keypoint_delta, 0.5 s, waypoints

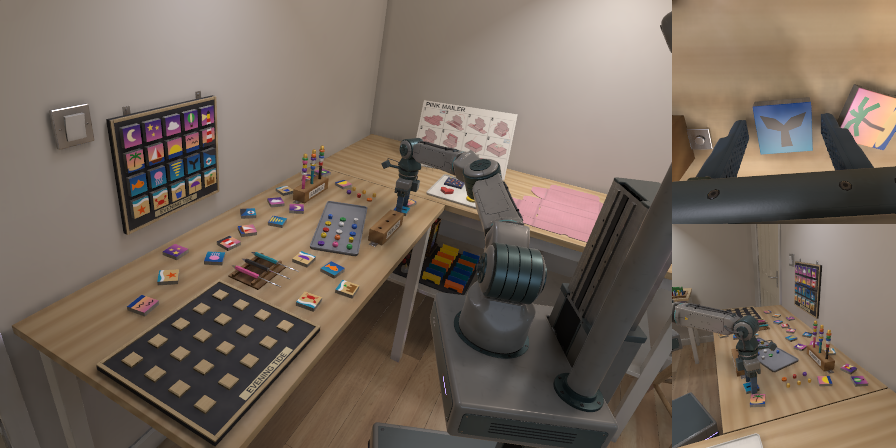R 309 717 1469, 1 100 0, 42 0 91, 66. Base. Camera 1536, 5 48 87, 100 -9 0

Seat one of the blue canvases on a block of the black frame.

R500505500500499500500499500
